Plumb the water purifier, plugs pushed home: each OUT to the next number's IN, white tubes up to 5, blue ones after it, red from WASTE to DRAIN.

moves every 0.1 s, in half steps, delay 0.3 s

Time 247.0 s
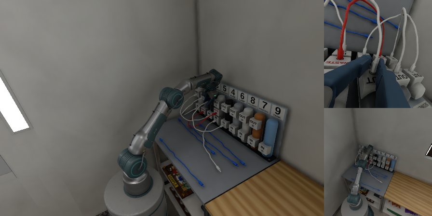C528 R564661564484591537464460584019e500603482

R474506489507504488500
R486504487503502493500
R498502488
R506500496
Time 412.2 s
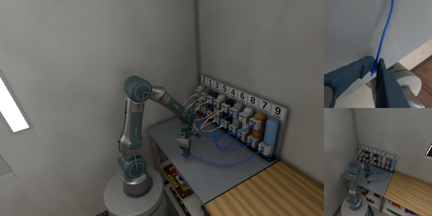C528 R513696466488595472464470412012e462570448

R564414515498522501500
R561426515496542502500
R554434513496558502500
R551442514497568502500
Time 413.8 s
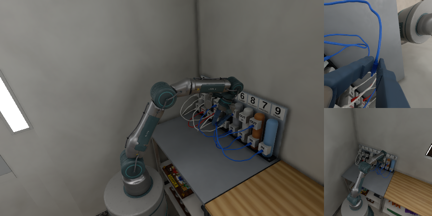C528 R559653479465593510411463525012e491583448

R559502517503568500500
R564512518503558500500
R567524518502544501500
R566534520500526500500
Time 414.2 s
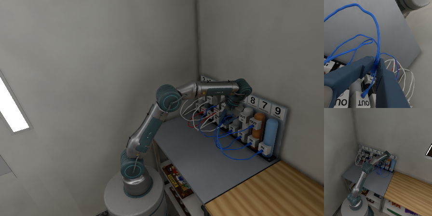C528 R571653482472592528436461566012e497586445

R556534518501512498500
R537522516
R520510509
R506500505
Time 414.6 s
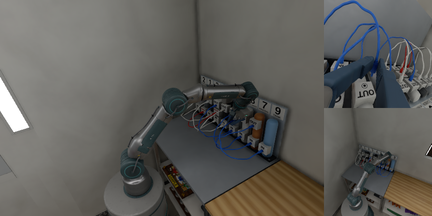C528 R585657486482591536461459583012e504592446

hold
hold
hold
hold
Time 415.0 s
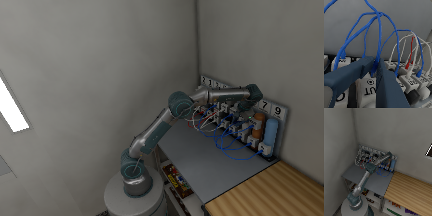C528 R591661488483591537462459583012e509597447

hold
R495498502
hold
hold
R497496501
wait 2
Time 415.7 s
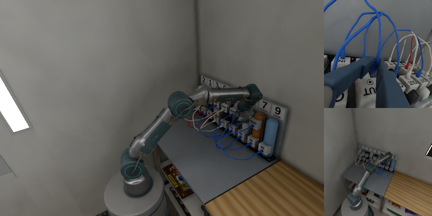C528 R591661488483591537462459583012e509596447

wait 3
R506496505497502501500
R514494509497502503500
R516496509498502504500
R511496505
R507496503
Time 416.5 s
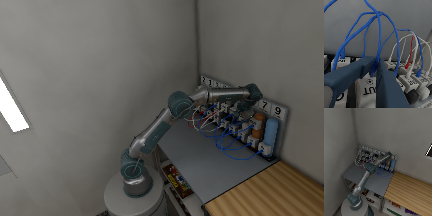C528 R591660488483591537463460583012e510597447

R508496506
R510498507
R508498506
R507498503
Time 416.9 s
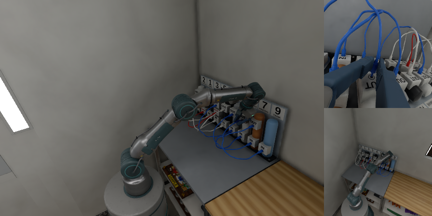C528 R595660490482591536464460584012e513601448

hold
hold
hold
hold
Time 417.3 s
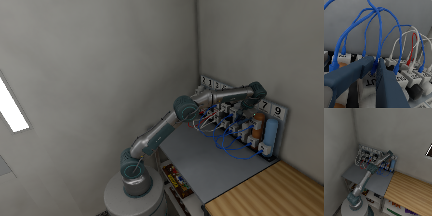C528 R596660491481591536464459584012e516604449

hold
hold
R498498499501500498507
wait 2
R494498499
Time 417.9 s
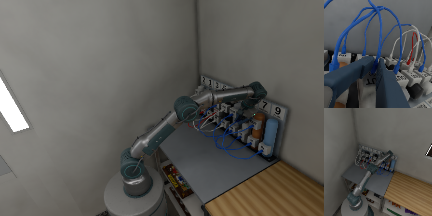C528 R597660491482591536464459584012e516605449

R486500498502502495500
R475504497506502487500
R468504493505504483500
R469506491505504485500
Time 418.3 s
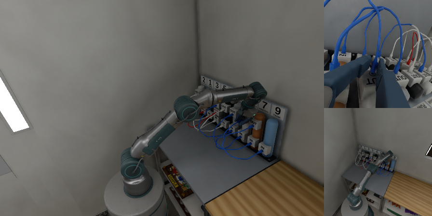C528 R597660491482591537464459584019e515604449

R482506490504502491500
R496504494
R507502499
R509500504
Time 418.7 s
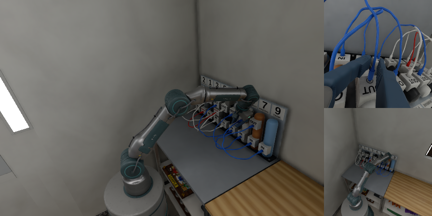C528 R591662489492591540462460583019e504592446

hold
hold
hold
R497496501500500500487
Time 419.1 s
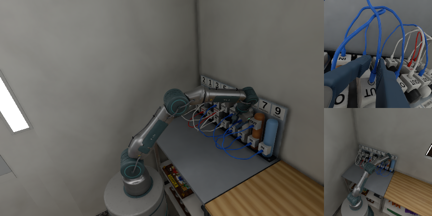C528 R592663489493591541461459583019e505592446

hold
hold
hold
hold
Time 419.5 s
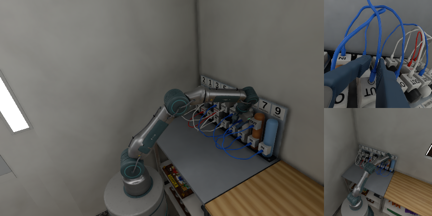C528 R592663489493591541461459583019e505592446

hold
hold
hold
hold
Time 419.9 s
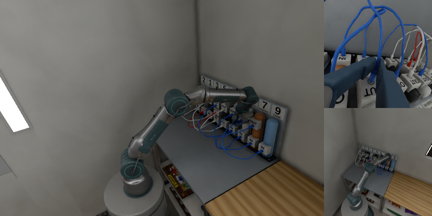C528 R592663489493591541461459583007e505592446

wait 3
R498496499497498501500
R504496502
R508498506
R514498508
R518498510
R523500512
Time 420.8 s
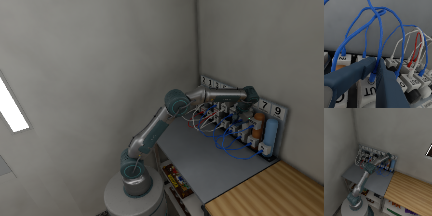C528 R592663489491591540461460583007e506593446

R527500514
hold
hold
R507500505
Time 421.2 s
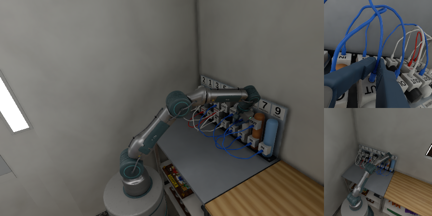C528 R594663490491591540461460583007e508595447

R496500500
R494498499
hold
hold
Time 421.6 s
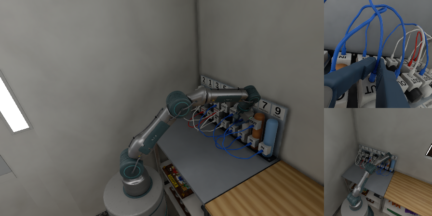C528 R594663490491591540461460583007e508596447

hold
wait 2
R496498500500500500514
R497498501
hold
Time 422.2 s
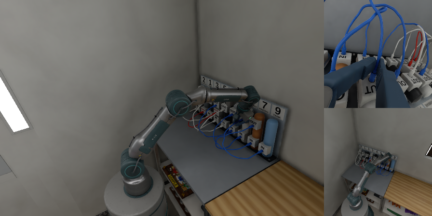C528 R594663490492591540461460583007e506594446

hold
R497492497
R494484493
R487470486
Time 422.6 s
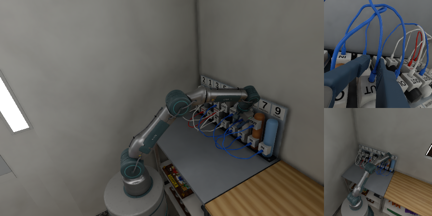C528 R594663490492591540461460583021e507594446

R479460478
R462454466501502498500
R447452456502506494500
R429452448505514487500
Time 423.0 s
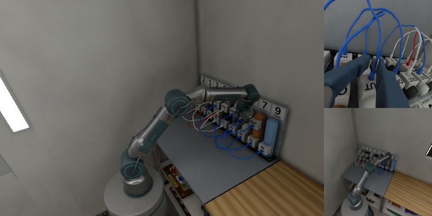C528 R592659488492591540461460583021e505593446

R413458443508520481500
R403462440508524477500
R400464438510528476500
R397464437509528475500
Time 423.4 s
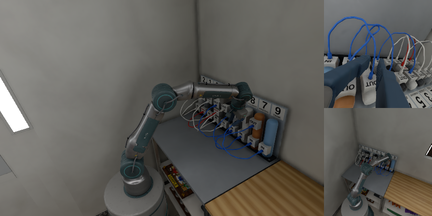C528 R580650478501590543464460584021e491581440

R397466437507528475500
R400468440505524479500
R409472445504518482500
R430478458501510490500
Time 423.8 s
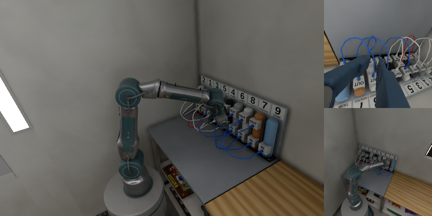C528 R559643465526584547474459587021e456568434

R452486473500506496500
R478492488
hold
R500498500498498502500
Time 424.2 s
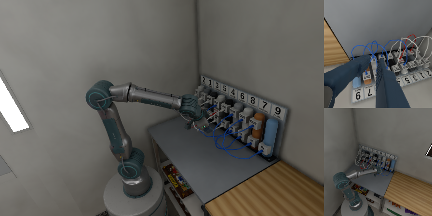C528 R543638455542579546479459589021e426567435

hold
hold
hold
hold
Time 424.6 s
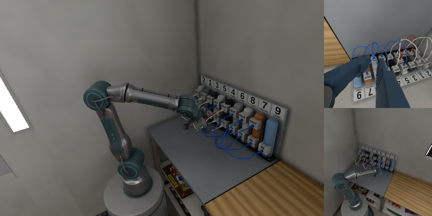C528 R541637454541579545480460589021e423567435

hold
hold
hold
hold
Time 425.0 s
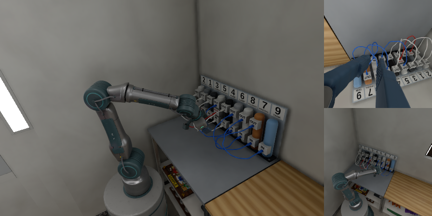C528 R541637454541579545480460589021e423567435

hold
hold
hold
hold
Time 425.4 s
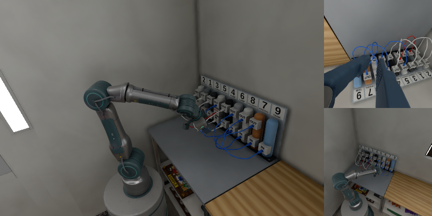C528 R541637454541579545480460589021e423567435

done
